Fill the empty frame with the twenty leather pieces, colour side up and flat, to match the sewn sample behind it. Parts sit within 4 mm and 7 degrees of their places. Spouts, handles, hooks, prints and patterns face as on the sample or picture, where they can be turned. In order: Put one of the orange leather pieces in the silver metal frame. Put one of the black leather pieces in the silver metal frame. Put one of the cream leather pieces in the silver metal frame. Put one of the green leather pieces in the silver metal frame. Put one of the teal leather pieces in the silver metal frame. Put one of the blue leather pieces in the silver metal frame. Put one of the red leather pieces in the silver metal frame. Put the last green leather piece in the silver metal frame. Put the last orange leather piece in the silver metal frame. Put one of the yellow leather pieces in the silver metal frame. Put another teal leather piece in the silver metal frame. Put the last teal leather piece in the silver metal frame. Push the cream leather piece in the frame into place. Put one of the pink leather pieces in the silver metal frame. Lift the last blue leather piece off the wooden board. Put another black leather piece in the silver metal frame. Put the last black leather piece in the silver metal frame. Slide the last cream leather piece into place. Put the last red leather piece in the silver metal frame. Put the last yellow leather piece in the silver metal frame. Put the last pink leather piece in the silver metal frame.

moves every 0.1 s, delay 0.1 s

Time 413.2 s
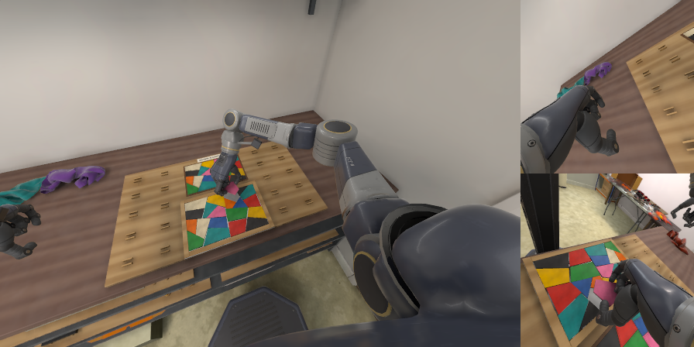C549 R474626342515598488438500421024t516520606i516574607m506544571r490540564l478539558e546567335 L368600289501600501552500415031t516485608i516421608m506457574r490460566l478461559e384548187

R500516499
R500520499500499500500
R501519500
R501511500
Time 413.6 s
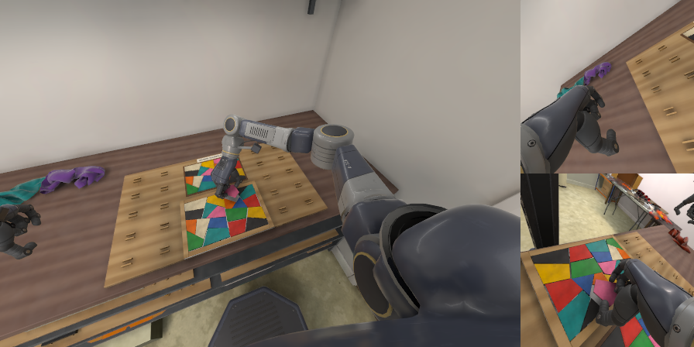C549 R474633342515598488439500421024t516520606i516574607m506544571r490540564l478539558e544571334 L368600289501600500552500415031t516485608i516421608m506457574r490460566l478461559e383548187

R502504499
R502500499
hold
hold
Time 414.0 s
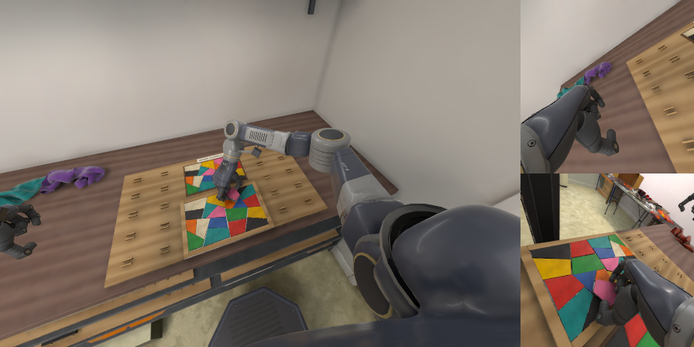C549 R474635342515598488439500421024t516520606i516574607m506544571r490540564l478539558e544572334 L368600289501600500552500415031t516485608i516421608m506457574r490460566l478461559e383548187

R501501499501500500500
R501503499
R501504499
R501503499
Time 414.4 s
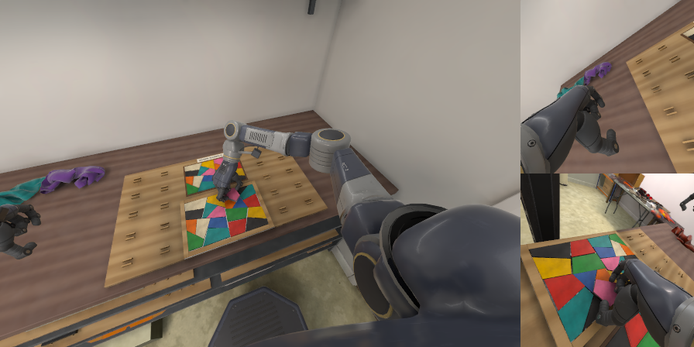C549 R474637342516598488439500421024t516520606i516574607m506544571r490540564l478539558e544573334 L368600289501600500552500415031t516485608i516421608m506457574r490460566l478461559e383548187

hold
R501500499
R501500499
Rt500499500i500501500
Rt499498500i500502500
